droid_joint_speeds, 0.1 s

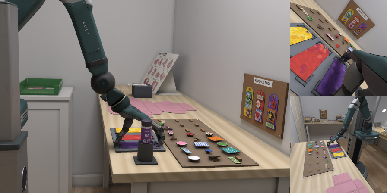R joints 89 28 134 -21 0, 79 -460 7, 0 -4 -100, 1 -100 4, 96, tips 15 -25 115, 21 120 116, 4 121 117. Torso joints 595. Base. Camera -938 -294 343, 97 -17 -17, -17 -98 4

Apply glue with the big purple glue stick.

[0.00, -0.19, 0.01, 0.18, 0.00, 0.00, 0.000, 0.000, 0.000, 0.000, 0.000, 0.000, 0.000, 0.000, 0.000, 0.000, 0.000, 0.000, 0.00]
